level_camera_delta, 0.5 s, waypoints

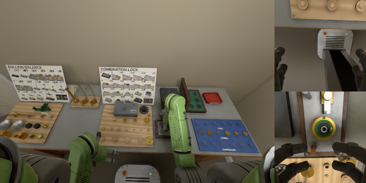R 180 710 286, 0 100 0, -3 0 -100, 40, tips 18 -28 130, 18 28 131, -18 28 131, -18 -28 131. L -183 676 88, 0 100 0, 100 0 -2, 126, tips 18 74 147, 18 -74 147, -18 -74 147, -18 74 147. Base. Camera 797, 0 79 61, 100 0 0

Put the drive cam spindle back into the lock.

R391514550500500500501t500500500i500501500m500500500r500500500 L500500501500500500500 B500500500
